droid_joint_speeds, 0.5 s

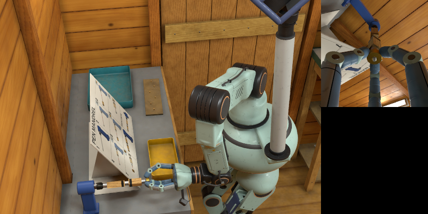R joints -56 60 134 -123 103 170, 381 252 127, 100 1 0, -1 36 93, 18, tips 0 -18 146, 15 8 146, -13 8 145. Torso joints 303. Base. Camera 406 1198 1219, -6 -77 -63, -99 10 -3

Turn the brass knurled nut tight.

[0.00, 0.00, 0.00, 0.00, 0.00, -0.46, 0.81, 0.000, -0.053, 0.024, 0.051, 0.042, 0.033, -0.051, 0.037, 0.031, 0.000, 0.000, 0.000, 0.000]
